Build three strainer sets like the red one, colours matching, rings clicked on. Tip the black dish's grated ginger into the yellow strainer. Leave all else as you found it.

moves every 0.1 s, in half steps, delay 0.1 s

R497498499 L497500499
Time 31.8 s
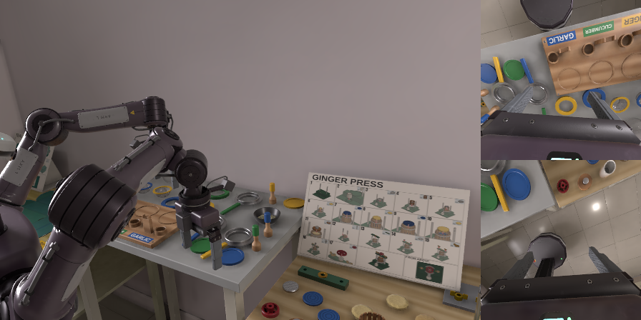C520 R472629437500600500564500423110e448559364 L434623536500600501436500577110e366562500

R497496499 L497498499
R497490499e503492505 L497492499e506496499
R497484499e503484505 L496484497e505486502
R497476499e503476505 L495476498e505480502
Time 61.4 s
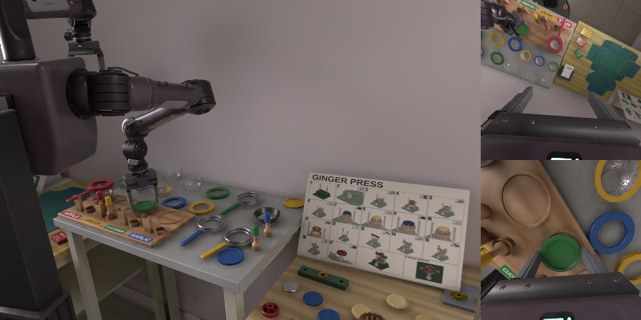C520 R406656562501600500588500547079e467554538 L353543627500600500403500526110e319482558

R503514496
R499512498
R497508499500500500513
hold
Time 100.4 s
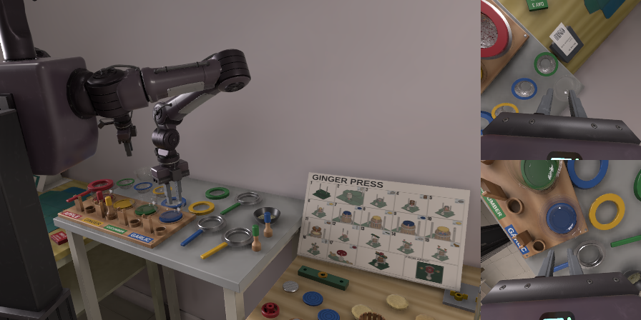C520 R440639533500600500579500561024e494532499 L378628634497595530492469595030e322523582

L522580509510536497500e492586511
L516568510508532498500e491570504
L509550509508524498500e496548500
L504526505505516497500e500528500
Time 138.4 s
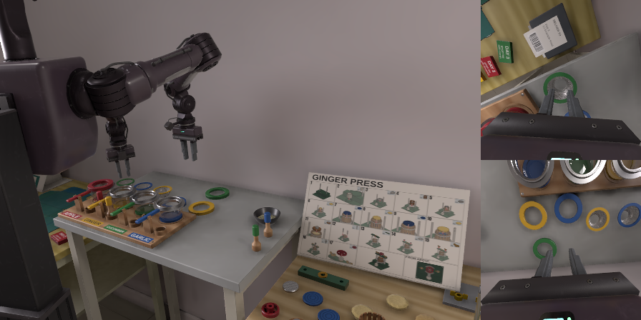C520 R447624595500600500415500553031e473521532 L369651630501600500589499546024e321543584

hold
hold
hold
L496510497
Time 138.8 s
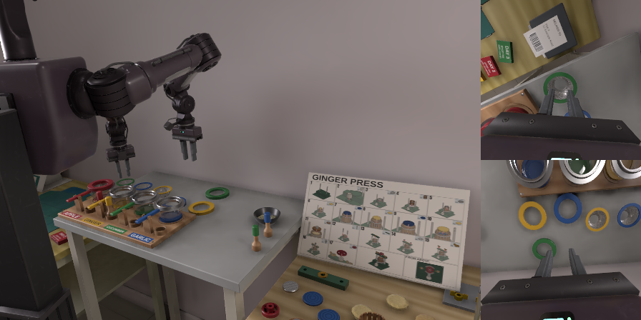C520 R446624595500600500415500553031e473521532 L369651630501600500589499546024e321543584

L496520495
L497526495498500501500
L498524496
L498520496
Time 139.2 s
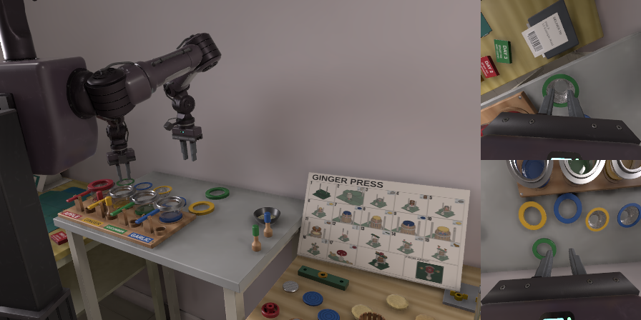C520 R446624595500600500415500553031e473521532 L368656630500600499589500546024e322546583

L496514497500500500517
L496506497
L496502495
hold
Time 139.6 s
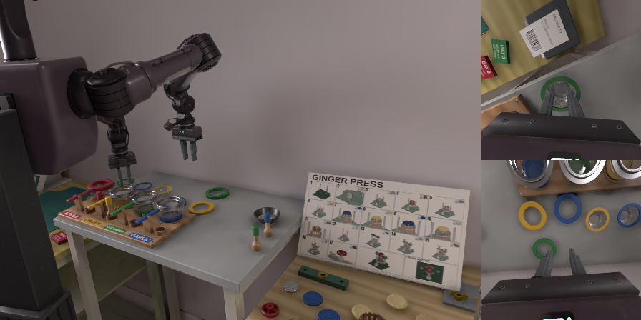C520 R446624595500600500415500553031e473521532 L368659630500600499589500546026e324549583

hold
hold
hold
hold
hold
hold
L498498496
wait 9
L497480495
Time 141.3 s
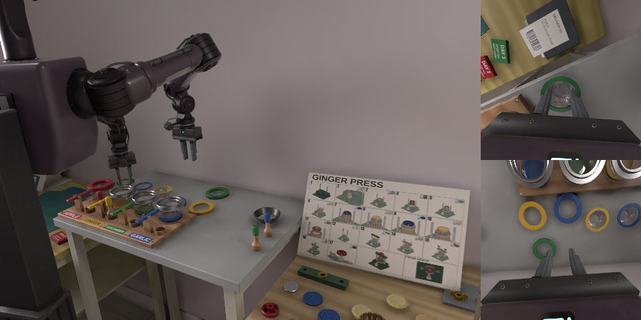C520 R446624595500600500415500553031e473521532 L368659630500600499589500546035e324549583

L500458491
L510440475
L522430454
L533434435
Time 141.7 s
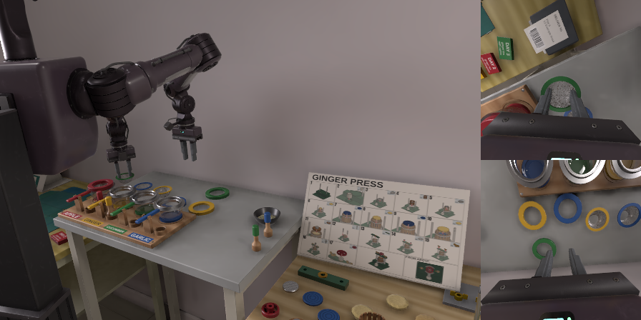C520 R446624595500600500415500553031e473521532 L370649626500600499589500546035e320543584

L540444423
L545456414
L548466412
L551474408
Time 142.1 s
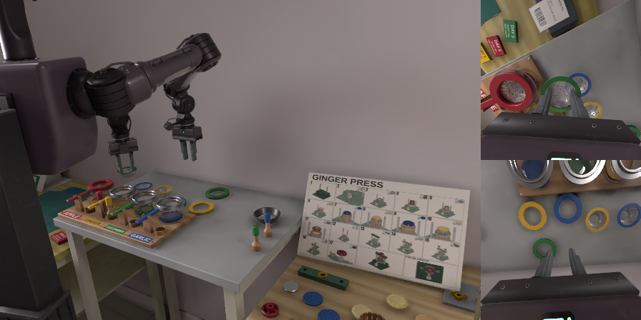C520 R446624595500600500415500553031e473521532 L380637609500600500589500546035e317535584

L551476408
L549480409
L550484407500500500500
L549490405
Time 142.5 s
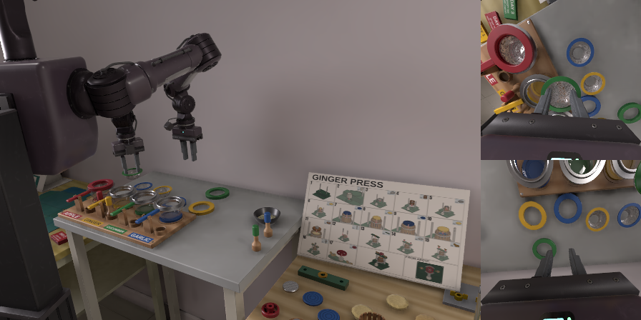C520 R447624595500600500415500553031e473521532 L391633589500600500589500546035e322534584

L550494407e560494486
L547500410e565484482
L543506419
L530516439
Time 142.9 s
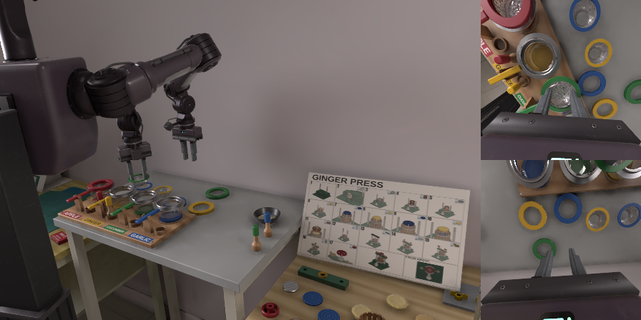C520 R447624595500600500415500553031e473522532 L403632569500600500589500546035e334533581

L517518463
L506512484
L499504494500500500500
R496498497
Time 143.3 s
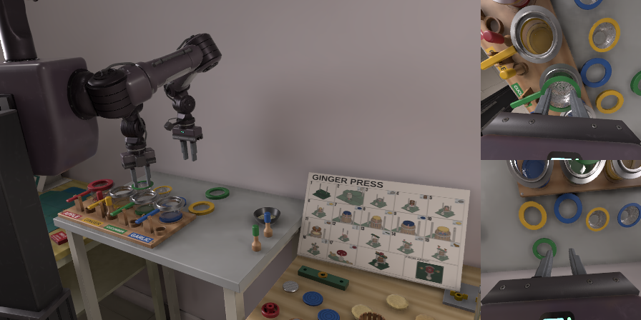C520 R447624595500600500415500553031e473522532 L407635562500600500589500547035e341536578

L497498499
hold
hold
hold
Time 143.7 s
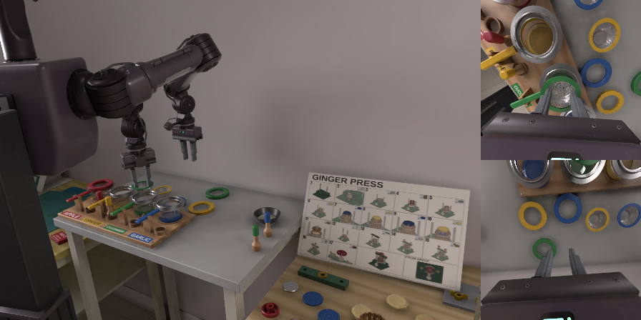C520 R447624595500600500415500553031e473522532 L407635562500600500589500547035e341536578

L496498502
hold
hold
hold
